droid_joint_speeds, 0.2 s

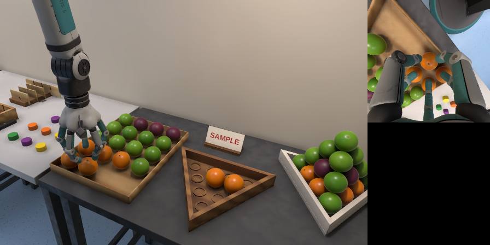R joints -30 45 124 0 11 -76, 401 195 938, 0 0 -100, -28 96 0, 57, tips 0 -36 147, 35 -11 147, 21 29 146, -21 29 147, -35 -11 147. Torso joints 892. Base. Camera 194 -467 1404, 57 66 -49, 77 -64 4

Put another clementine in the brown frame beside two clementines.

[-0.06, 0.07, -0.02, -0.05, -0.04, 0.09, 0.64, 0.000, 0.000, 0.000, 0.000, 0.000, 0.000, 0.000, 0.000, 0.000, 0.000, 0.000, 0.000, 0.000, 0.000, 0.000, 0.000, 0.000, 0.000, 0.00]
